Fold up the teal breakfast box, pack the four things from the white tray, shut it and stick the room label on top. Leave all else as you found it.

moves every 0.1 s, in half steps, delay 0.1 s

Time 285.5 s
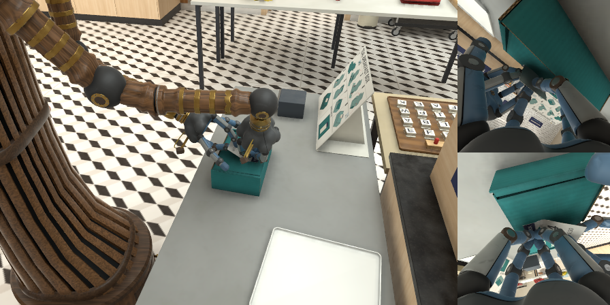C537 R523685493499590544465459584000t500491677i511501679m500511679r489501679e419612467 L505681498585548478454588512000t500508677i615500677m500493678r385500677e358632570

Rt500507498i485499493
hold
Rt500507497
Lt500497498m501505497
Rr515499492 L498498499t500501500m500501500
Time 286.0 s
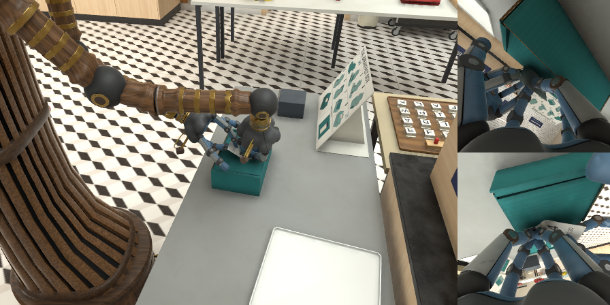C537 R523684493500590544465459584000t500492678i510502680m500511679r489501679e419612467 L505681498585548478454588512000t500508677i615500677m500493678r385500677e358632570

L498496499m500499500
Lt500502500m500498500
L498496499t500502500m500497500
Lt500503500m500496500
L498496501t500509500i513500494m500489500r487500494
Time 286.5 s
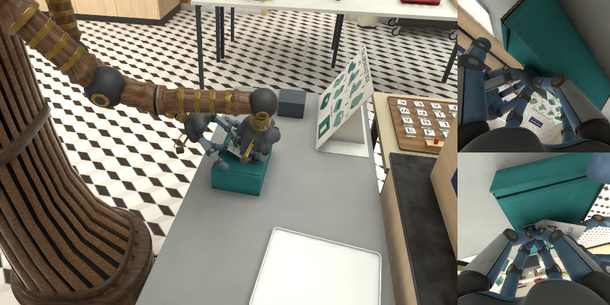C537 R523684493499590544465459584000t500492678i510502680m500512679r489501680e419612467 L505680498585548478454588512002t500512678i615500677m500491679r385500677e358632570

Lt500517500i520500489m500485500r480500489
L500496500t500524499i523500485m500481501r480500488
L498496501t500525498i518500487m500483501r485500489
L493504502t500522499i512500491r488500490
L491510504t500518500i507500494r491500493
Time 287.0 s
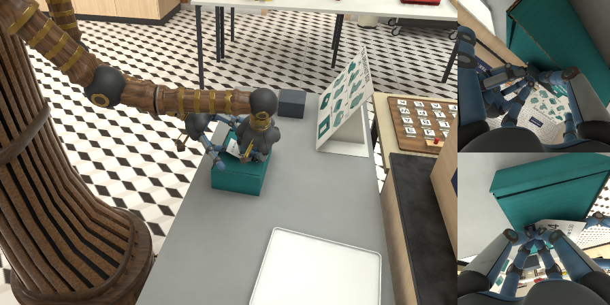C537 R523685493499590544465458584000t500492678i510502680m500512680r489502680e419612467 L506678498585548478454588513043t500533676i641500662m500471679r362500664e359631569

Lt500515502m500497500r494500495
L489514503t500513503i501500499
Lt500512504i505500496r499500499
L491512504t500511504i505500496
L493510504t500510505
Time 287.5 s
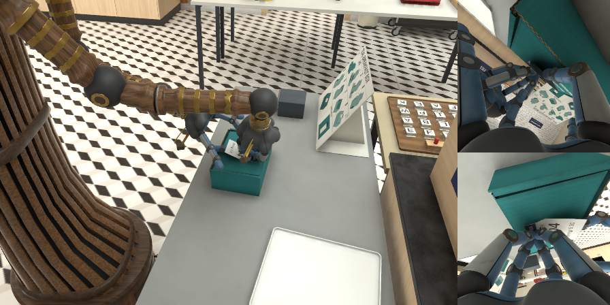C537 R523685493499590544465458584000t500492678i510502680m500512680r489502680e419612467 L506677498584549478453587513053t500539676i645500659m500466679r355500658e359632569

hold
L495508505t500508504
L493508504t500506503
Lt500505503
Lt500504502
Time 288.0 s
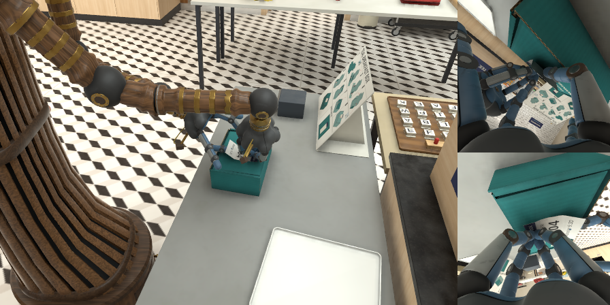C537 R523685493499590544465458584000t500492678i510502680m500512680r489502680e419612467 L505677498585549478453587513055t500541680i645500659m500466679r354500657e358632570

L495506503t500503501e502498509
Lt500502501
hold
Lt500501500
L497504503500500500500t500501500
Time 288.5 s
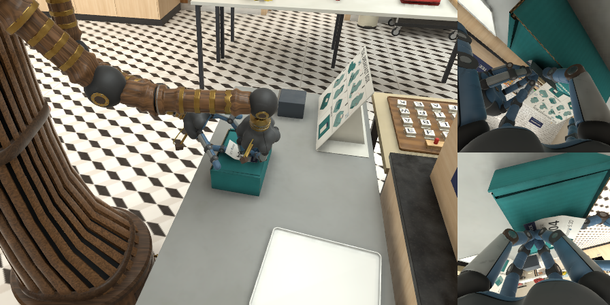C537 R523685493499590544465458584000t500492678i510502680m500512680r489502680e419611467 L504677498585548478453588512053t500539680i645500659m500466679r354500657e359631571

Lt500501500
Lt500501500
hold
L495502503t500500499
hold
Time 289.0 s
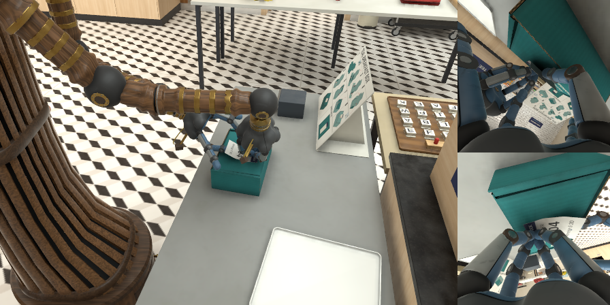C537 R523685493499590544465458584000t500492678i510502680m500512680r489502680e419611467 L504678498585548478453587512052t500538679i645500659m500466679r354500657e358631571

L493500502t500499500
L489500503
L486500505
L486498505t500498499
L484500506
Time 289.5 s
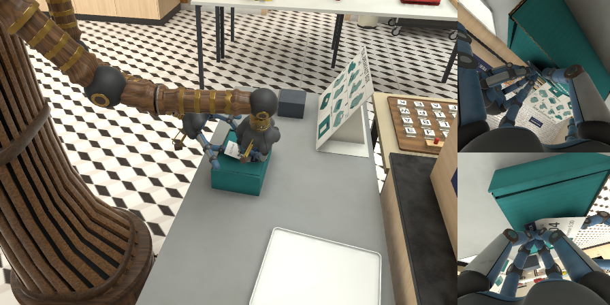C537 R523685493499590544466458584000t500492678i510502680m500512680r489502680e419612467 L503677498585548478454588512052t500538680i645500659m500466679r354500657e357631572

R498510499 L480500505t500497498
L478498504t500497498
L478498504t500496498
L482500504t500496497
R498510499
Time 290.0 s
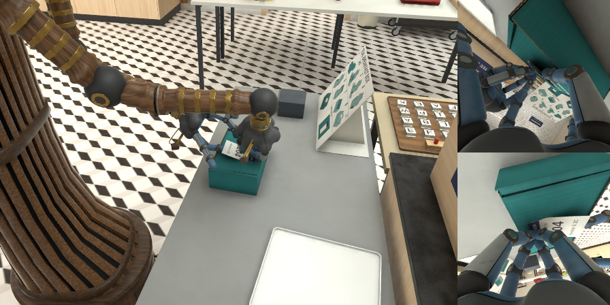C537 R523685494499590544466458584000t500493677i510503680m499512680r489502680e419612467 L500677499585548478454588512051t500537680i645500659m500466679r354500657e355631574

Lt500496498
Lt500496498
L496496501t500500498m500496500
L504492499498500501500t500508498m500491500
L513486497493500502500t500516499m500486500
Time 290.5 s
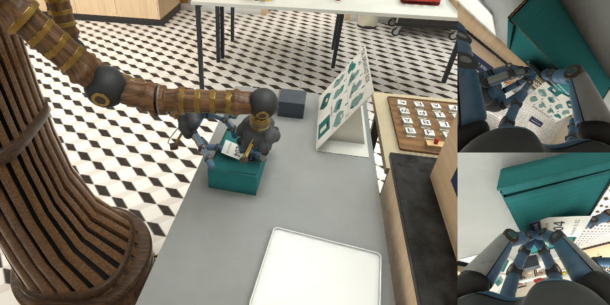C537 R523685494499590544466458584000t500493677i510503680m499512680r489502680e419611467 L500677499585548478454588512052t500536678i645500659m500465679r354500657e355631574

L513486499491500504500t500523499m500483500
L506492502491500504500t500527499m500481500
L503494503491500502500t500528498m500481500
L501498504491500502500t500525499
L499502504491500504500t500521500
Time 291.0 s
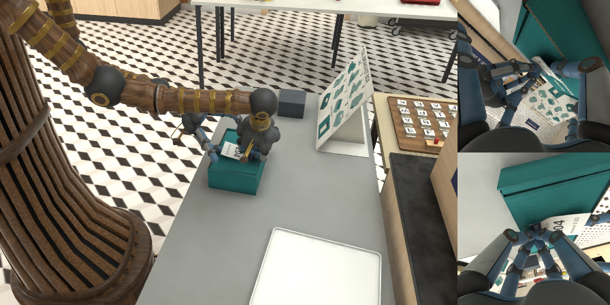C537 R523685494499590544465458584000t500493677i510503680m499512680r489502680e420611467 L503673499584548474452588505104t500563676i645500659m500440679r354500657e356631573

L497506503491500504500t500519501
L497506503491500504500t500518502
L499504504491498504500
L499504504491498502500t500516503
L501506502491500502500
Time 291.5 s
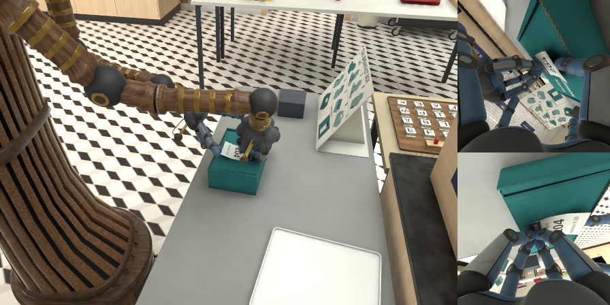C537 R523685494499590544465458584000t500493677i510503680m499512680r489502680e420611467 L504672501583547470450586497115t500570676i645500659m500435679r354500657e356631574

L501506502491500504500t500512502
L503504503491500502500t500512502
L503504503491500502500t500510502
L503504503491498502500t500509502
L504502501489498501500t500507501
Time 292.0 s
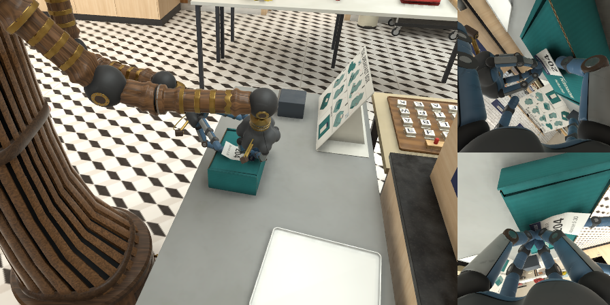C537 R523685493499590544465458584000t500493677i510503680m499512680r489502680e420611467 L505671502581547466447584491117t500572679i645500659m500435679r354500657e356631575

L505502504490500499500t500506501
L503500503494500498500t500504500
L503500503t500501500
L502498501t500499500
L502498501t500497499
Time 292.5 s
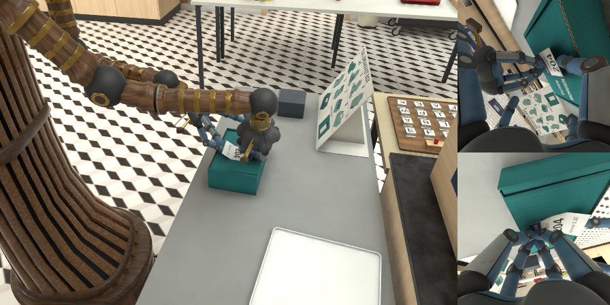C537 R523685493499590544465458584000t500493677i510503680m499512680r489502680e420611467 L506671502581546463446583486120t500575680i645500659m500435679r354500657e356631575

Lt500495499
L500498500500500500500t500492499
Lt500493500
Lt500495500
L498500499
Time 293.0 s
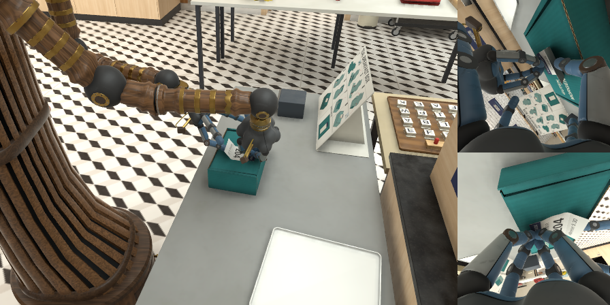C537 R523685493499590544465458584000t500493677i510503680m499512680r489502680e419611467 L506670502581546463447583486111t500566679i645500659m500435679r354500657e356631575

R496512499
R496514499
R496516499 L498500499
R496518499
L496502501
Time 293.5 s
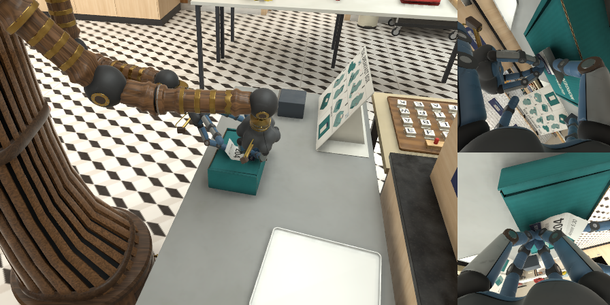C537 R523685493499590544465458584000t500493677i510503679m499512680r489502680e420611467 L506670502581546463447583486110t500565679i645500659m500435679r354500657e356631575

L494502500
L494500500
L494500500
L491500502
hold
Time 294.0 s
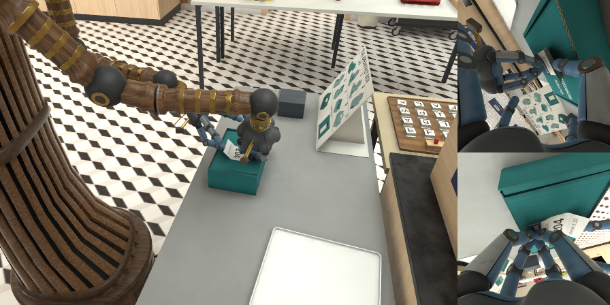C537 R523685493499590544465458584000t500493677i510503679m499512680r489502680e420611467 L504671503581546464447583486110t500565679i645500659m500435679r354500657e355631576

L494498500
L494500500
hold
hold
hold
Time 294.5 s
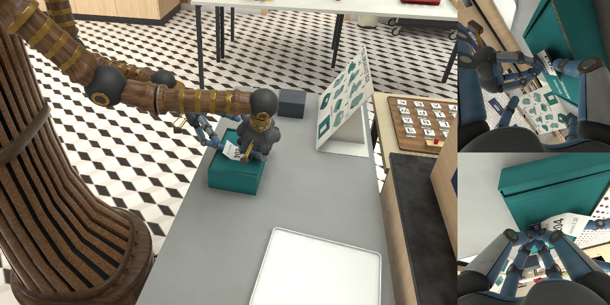C537 R523685493499590544465458584000t500493677i510503679m499512680r489502680e420611467 L503671503581546463447583486110t500565679i645500659m500435679r354500657e354631576

hold
hold
L502500501
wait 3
R496516501 L494498500
R496514501 L489496501
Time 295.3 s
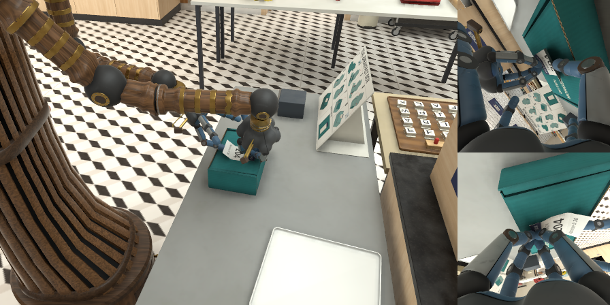C537 R523685493499590544465458584000t500493677i510503679m499512680r489502680e420611467 L503671503581546463447583486110t500565679i645500659m500435679r354500657e354631577

R496510501 L485496502502500501500
R496508501 L481496503504500499500
L477494502507500498500
L473494501509500498500
L469494500511500497500
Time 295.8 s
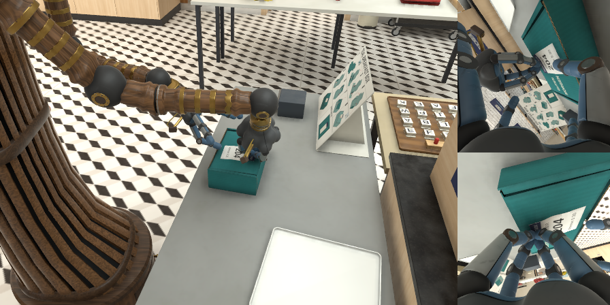C537 R523685493499590544466458584000t500493677i510503680m499512680r489502680e419611467 L498670504581547466447584490110t500565679i645500659m500435679r354500657e350630579

L467492499511500497500
L479494501
hold
L500500500501500498500
hold
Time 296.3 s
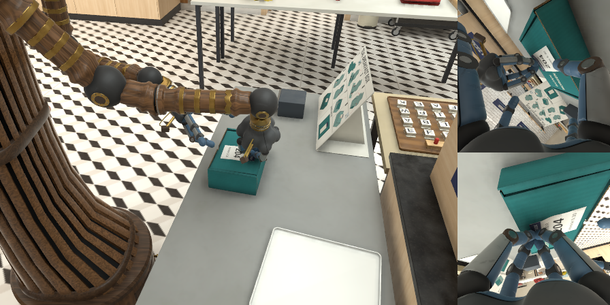C537 R523685493499590544465458584000t500493677i510503680m499512680r489502680e419611467 L494669504582547468449586495110t500565679i645500659m500435679r354500657e347630581

hold
L495492534
R494506500 L493484571501500502500
R478498504 L496482590505504505500
R459488507 L502484594509506506500e493492548
